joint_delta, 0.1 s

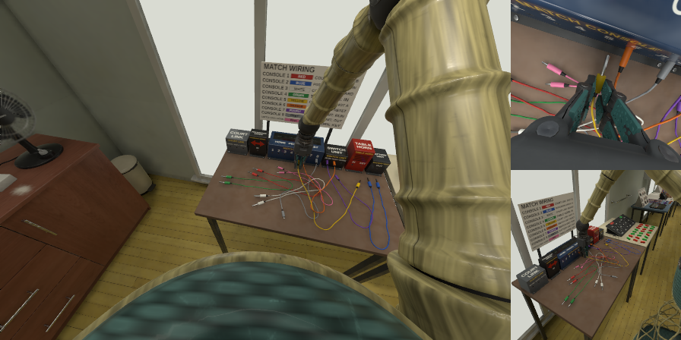R joints 129 -2 3 100 -1 -30 14, 761 -183 65, -1 0 -100, -17 -99 0, 12. Torso joints 630. Base. Camera 130 4 697, 67 4 -74, 6 -100 0

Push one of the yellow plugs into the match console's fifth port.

R486498502484499498498488 B500500500
